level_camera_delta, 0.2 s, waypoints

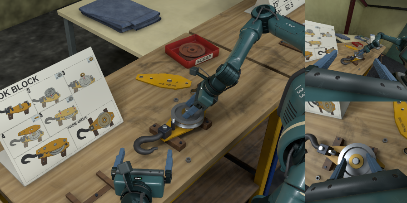R 125 921 1091, -56 82 14, 22 -1 97, 60. L -19 735 693, 13 7 99, 99 -7 -12, 110. Base. Camera 996, 0 63 78, 100 0 0

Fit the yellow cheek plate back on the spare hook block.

R499486500500500501500 L500500500 B500500500
